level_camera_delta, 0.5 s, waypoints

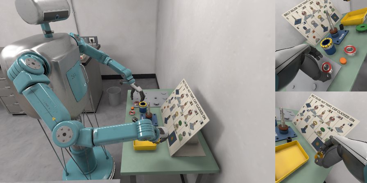R 84 606 499, -11 96 25, 92 0 40, 20, tips 15 30 124, 21 65 125, 4 64 125. L -24 681 968, -7 98 -17, -92 0 38, 64, tips 15 -7 124, 21 -86 126, 4 -86 125. Base. Camera 1552, -1 53 85, 100 3 0

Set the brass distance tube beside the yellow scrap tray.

R501596485499500500485t502515496i500489497m501495498 L500500500500500500499t500500500i500500500m500500500 B500500500
